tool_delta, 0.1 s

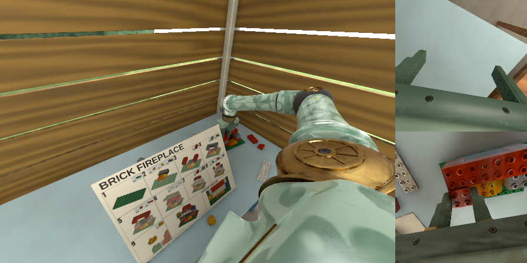R 155 502 552, -1 100 0, 88 0 47, 31. L -383 301 -132, 0 100 0, -66 0 -75, 110. Base. Head -48 40. Camera 1310, 0 64 77, 100 0 0

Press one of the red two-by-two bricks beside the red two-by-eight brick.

R500501507499500501470 L500500500 B500500500
